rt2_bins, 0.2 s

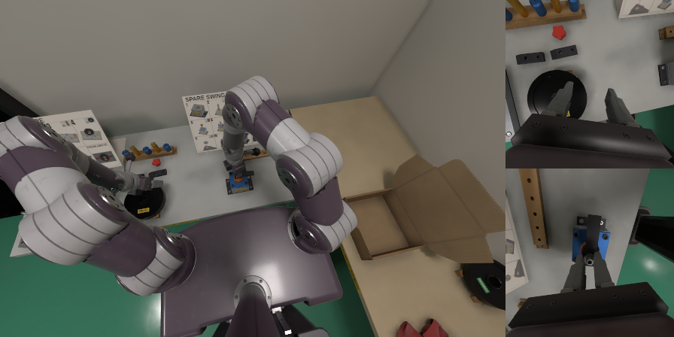R 382 -21 146, 0 -1 -100, -96 -26 0, 19. L 395 335 172, 36 -14 -92, -35 -94 1, 60. Base. Camera 5 -11 904, 45 -9 -89, -20 -98 0

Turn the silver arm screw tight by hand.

0 128 128 128 128 128 166 203 128 128 128 128 128 128 91 128 128 128
